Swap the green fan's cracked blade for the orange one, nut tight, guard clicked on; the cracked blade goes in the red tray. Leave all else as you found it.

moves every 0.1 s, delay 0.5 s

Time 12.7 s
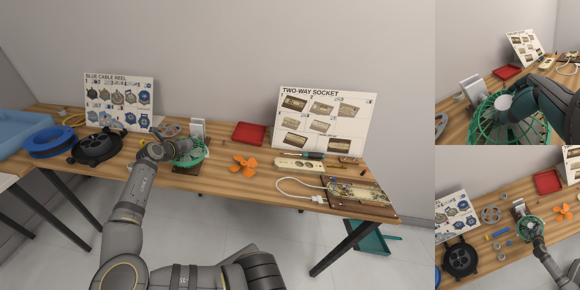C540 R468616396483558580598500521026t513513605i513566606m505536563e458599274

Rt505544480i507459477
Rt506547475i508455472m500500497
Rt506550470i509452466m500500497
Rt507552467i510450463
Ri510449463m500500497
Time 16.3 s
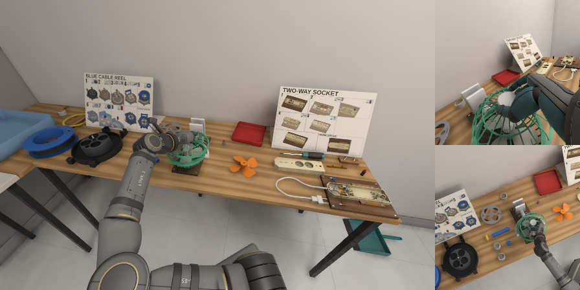C540 R471604392486557581598500517018t512523603i512569604m506538552e460594272

R541533462499510500500t503519496i501483496
R530549472500510500500t503518496i501483496
R517562484500509499500t503517496i500484496
R509567492500509499500t503517497i501484496
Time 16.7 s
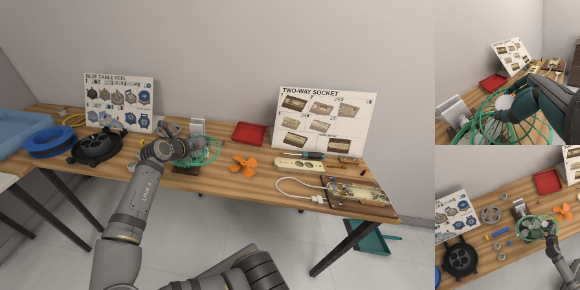C540 R487602378492557582600500509023t510514604i514561605m506539552e462594259

R504563498t503516497
R502556500499504500500
R501543500499502501500
R501531500
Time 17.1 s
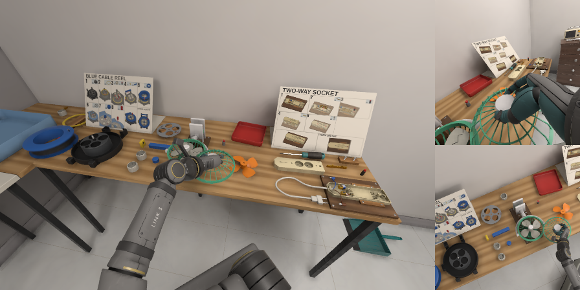C540 R497615368500557582600501499023t511515604i513562605m505539553e463601251

R501518500
hold
hold
hold
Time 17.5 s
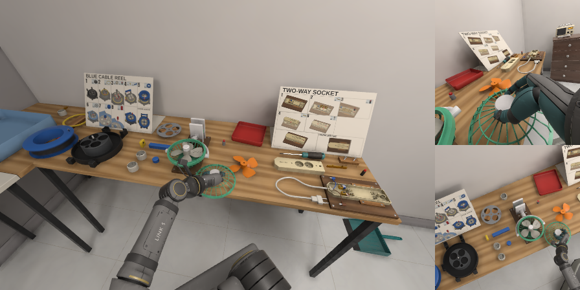C540 R498633367505557582600500494023t512514604i513562605m505539553e462610251

hold
hold
R500499501t501512498i502488498
Rt500504500i500496500
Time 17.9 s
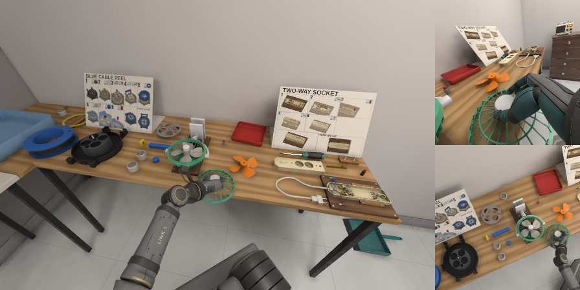C540 R498638367505557582600500493023t512514604i513561605m505539553e462612251

Rt500499500i500501500
R501499501t500499500
R501499501t500498500i500502500
R501497501t500498500i500502500
R500486501t500495500i500506500m500499501
R499472502t500495500i500507500m500499505
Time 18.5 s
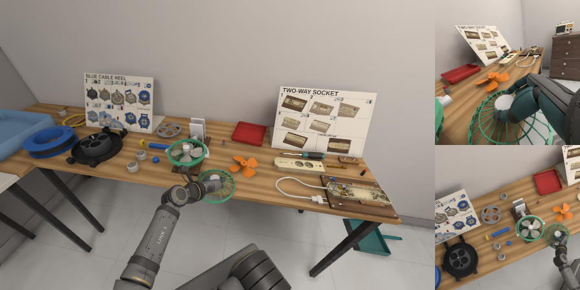C540 R498638367505557582600500493026t512513604i513563605m505539553e462611251

R495455506m500498506
R489445511t501498500m500499506
R477445521t501500500m500500505
R466453530m500500504
R456467539
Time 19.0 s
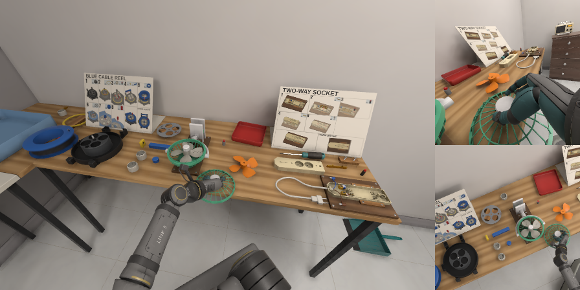C540 R498634367505557582600500493031t512509604i513568605m506538554e462610251

R449481544
R446494547
R447504546
R456514539
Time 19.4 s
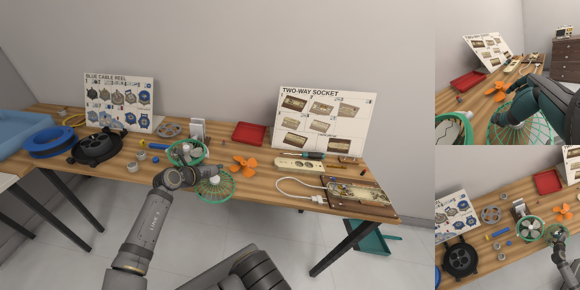C540 R492618372505558582600501493034t513507604i513571605m505537561e460604257

R467520529
R481518518
hold
hold
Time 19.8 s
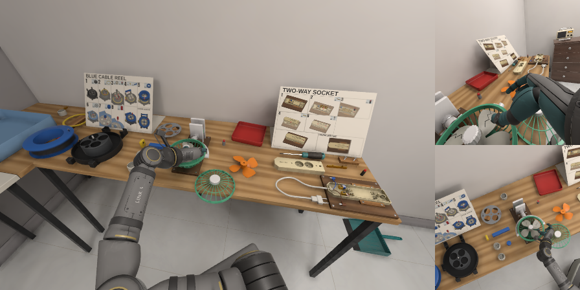C540 R476614386506557582600500493034t513508604i513571605m505537562e457604272

hold
hold
hold
R500502502t500505500i500495500
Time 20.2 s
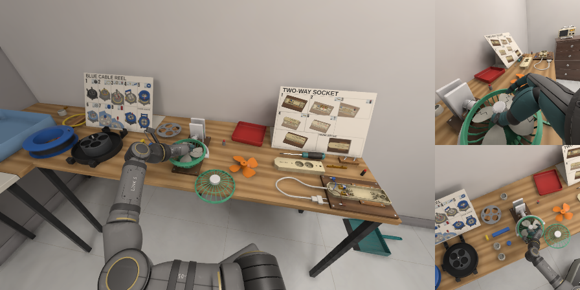C540 R468619393506557582600500493034t513508604i513571605m505537562e457607280

R500505504
R500507506t500505500
R500508507t500504500i500495500
Rt500504500i500495500
R501503504t500504500i500495500
Rt500504500i500494500
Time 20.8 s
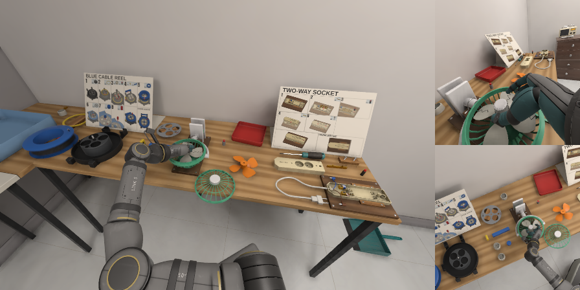C540 R467619393505557582600500493031t513509605i513569605m505537562e457607280

R501500501t500504500i500494500
Rt500504500i500494500
Rt499504500i500499500
Rt499504500
